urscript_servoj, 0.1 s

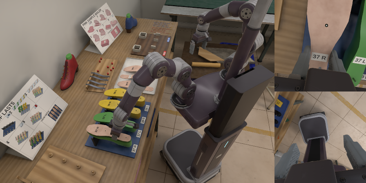R joints -11 -11 20 118 0 54 11, 321 -135 1110, 0 0 -100, 0 -100 0, 94. L joints 92 20 23 103 25 26 -68, 88 600 983, 18 18 -97, 71 -70 0, 39. Torso joints 736. Base. Camera -467 724 1946, 60 -29 -75, -48 -88 -4
servoj([-0.1982, -0.1926, 0.3480, 2.0524, 0.0002, 0.9345, 0.1984]) # right
rq_move(0) # right
servoj([1.6053, 0.3461, 0.3983, 1.7933, 0.4367, 0.4592, -1.1909]) # left
rq_move(148) # left
set_torso([0.736])
set_base([0.000, 0.000, 0.0000])

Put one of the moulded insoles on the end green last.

servoj([1.6053, 0.3507, 0.4042, 1.7910, 0.4454, 0.4516, -1.2006]) # left
rq_move(175) # left
set_base([0.000, 0.000, -0.0001])
